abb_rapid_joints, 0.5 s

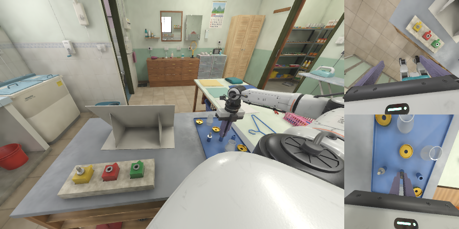R joints 88 118 -99 99 -91 80 27, 196 -639 61, 0 0 -100, -72 -70 0, 11. L joints 141 23 -111 83 -45 98 -126, 426 112 391, 0 0 -100, 0 -100 0, 128. Torso joints 368. Base. Head -52 34. Camera 125 -69 535, 51 -65 -57, -78 -62 0
T_ROB_R: MoveAbsJ [88.4,117.6,-98.8,98.6,-90.7,80.0,26.9], vmax, fine, tool0;
T_ROB_R: g_MoveTo 11.0;
T_ROB_L: MoveAbsJ [140.7,22.6,-111.2,82.5,-44.9,98.0,-125.7], vmax, fine, tool0;
T_ROB_L: g_MoveTo 128.0;
Set_torso [367.5];
Set_base [0.0,0.0,0.0];
Set_head [-51.6,34.4];

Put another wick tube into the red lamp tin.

T_ROB_R: MoveAbsJ [90.4,118.4,-93.0,99.3,-90.5,87.6,26.8], vmax, fine, tool0;
T_ROB_R: g_MoveTo 0.0;
T_ROB_L: MoveAbsJ [140.6,22.7,-111.3,82.9,-45.0,97.7,-125.7], vmax, fine, tool0;
Set_torso [369.2];
Set_head [-51.5,34.4];
